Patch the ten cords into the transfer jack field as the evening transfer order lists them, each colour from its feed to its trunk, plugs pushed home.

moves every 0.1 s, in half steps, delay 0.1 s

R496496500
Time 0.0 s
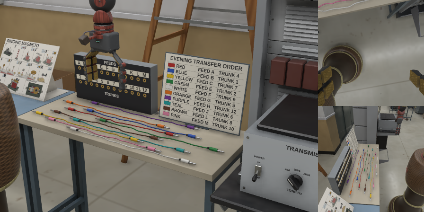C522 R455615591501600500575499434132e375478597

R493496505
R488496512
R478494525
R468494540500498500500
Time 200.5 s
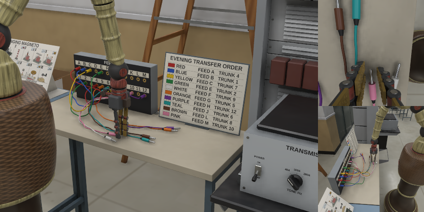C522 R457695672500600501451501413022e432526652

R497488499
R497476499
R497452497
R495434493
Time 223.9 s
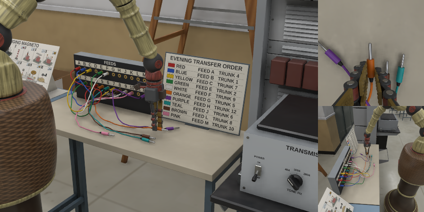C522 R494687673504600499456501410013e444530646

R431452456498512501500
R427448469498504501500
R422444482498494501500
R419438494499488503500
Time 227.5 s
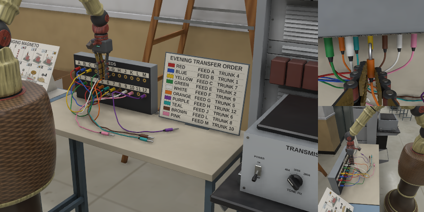C522 R434655749502600503584500445013e399513677

Re507502512
R500496496
hold
R500498496
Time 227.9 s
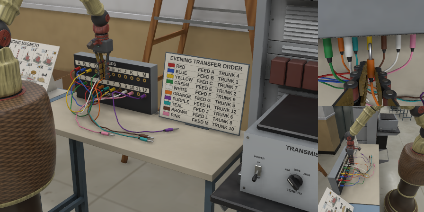C522 R434655749502600503584500445013e399513677

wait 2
R500496500500498500500
R502498504
R503498507500498500500
R507496512
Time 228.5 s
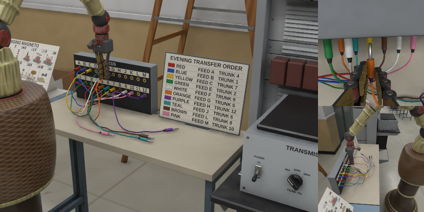C522 R434655749502600503584500446013e399514678

R511494515
R514496518
R515496520
R516494521
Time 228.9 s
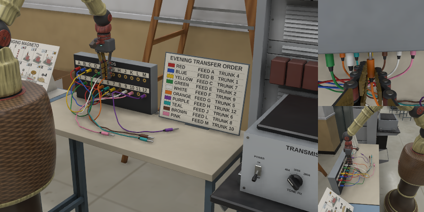C522 R437655753502600503585500447013e400516679

R517492523502500499500
R518492525504500498500
R519490529
R519490529
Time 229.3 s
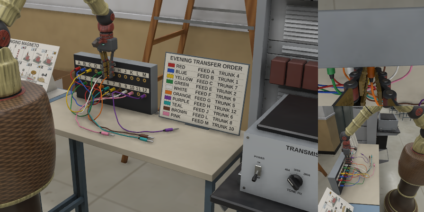C522 R439655756501600502585500447013e402519681

hold
R508492509
R505494507
R502494499
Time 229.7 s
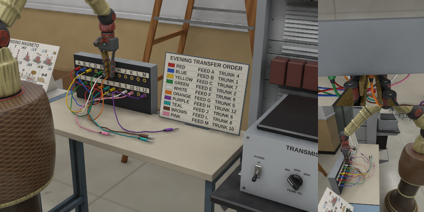C522 R440655758501600502585500447013e402521683

R500496496504500498500
R499496494502500499500
hold
hold
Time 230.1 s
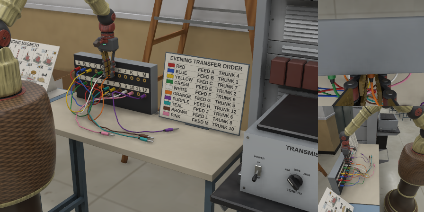C522 R440655758502600503585500447013e402520682

R499496494500500500510
hold
hold
hold
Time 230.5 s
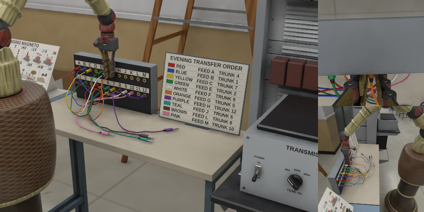C522 R440655757502600502585500447014e402520682

hold
R499496498
R499494498
R498484495
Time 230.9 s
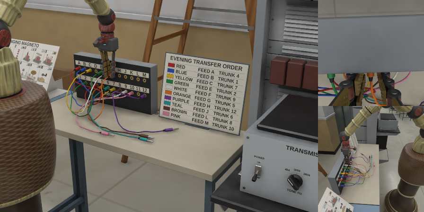C522 R440655757502600502585500447023e402519681

R500472489
R508462474502504499500
R525460458502508499500
R550468441500512500500
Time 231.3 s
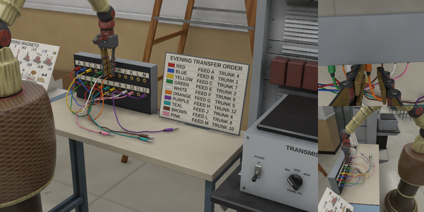C522 R440650754502600503584500445023e401516679

R572484429498518501500
R583498424498524501500
R584506424500526500500
R584514422500526500500
